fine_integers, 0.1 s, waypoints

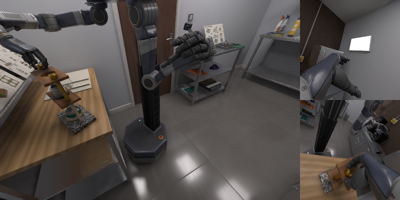R 504 -137 1181, 0 1 -100, -66 75 1, 32, tips 15 23 124, 24 70 125, 6 70 125, -10 41 66, -21 39 59. L 240 478 1280, 92 -28 -26, -38 -63 -67, 96, tips 15 12 123, 21 -106 124, 4 -106 125, -13 -107 122, -28 -104 102. Base. Camera 497 667 1385, -53 -58 -62, -71 70 -5
50390,-13716,118056,-11015,29370,207,3215,1465,2306,12439,2378,6994,12529,586,7047,12531,-1017,4071,6556,-2104,3926,5948,24018,47818,128002,-19686,11627,-17079,9600,1505,1198,12309,2110,-10566,12424,397,-10620,12530,-1254,-10690,12154,-2813,-10437,10222,0,0,0

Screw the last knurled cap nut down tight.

50329,-13875,117964,-11863,29067,72,3192,1385,2367,12443,2378,6977,12526,585,7052,12528,-1021,4067,6555,-2130,3928,5889,23938,47702,128059,-19755,11751,-17131,9600,1501,1195,12310,2112,-10563,12425,396,-10616,12531,-1257,-10691,12154,-2815,-10435,10223,-12,20,5
